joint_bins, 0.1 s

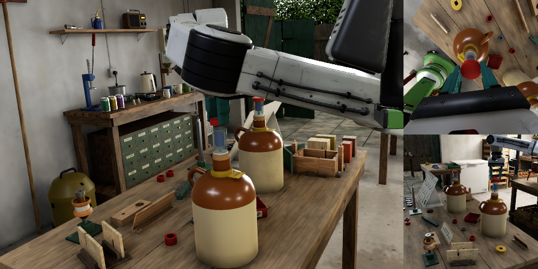R joints -21 106 79 91 -107 -100 66, 742 -220 376, 0 0 -100, 66 -75 0, 44. Torso joints 379. Base. Camera 564 640 551, 24 -94 -24, -97 -23 -8

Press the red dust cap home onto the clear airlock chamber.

128 127 129 129 129 129 128 89 128 128 128 128
